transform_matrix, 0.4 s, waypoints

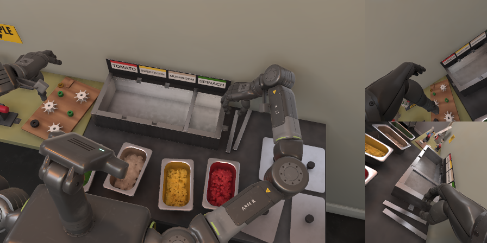R 586 -298 114, 0 0 -100, 9 100 0, 22, tips 15 28 124, 23 65 125, 7 65 125, -10 41 66, -21 39 60. L 433 248 313, 26 0 -97, -97 0 -26, 96, tips 15 12 123, 21 -106 124, 4 -106 125, -13 -107 122, -28 -104 102. Base. Camera -112 -269 1077, 53 12 -84, 22 -97 1
right matrix: -0.995 0.095 -0.003 0.586 0.095 0.995 0.004 -0.298 0.003 0.004 -1.000 0.114; gripper: 0.022; thumb: 0.015 0.028 0.124; index: 0.023 0.065 0.125; middle: 0.007 0.065 0.125; ring: -0.010 0.041 0.066; little: -0.021 0.039 0.060
left matrix: -0.001 -0.966 0.257 0.433 -1.000 0.001 -0.002 0.248 0.002 -0.257 -0.966 0.313; gripper: 0.096; thumb: 0.015 0.012 0.123; index: 0.021 -0.106 0.124; middle: 0.004 -0.106 0.125; ring: -0.013 -0.107 0.122; little: -0.028 -0.104 0.102
base: 0.000 0.000 0.000

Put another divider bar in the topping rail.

right matrix: -0.987 0.160 0.001 0.588 0.160 0.987 -0.002 -0.345 -0.001 -0.002 -1.000 0.047; index: 0.023 0.065 0.126
left matrix: -0.001 -0.966 0.258 0.433 -1.000 0.001 -0.002 0.248 0.002 -0.258 -0.966 0.313
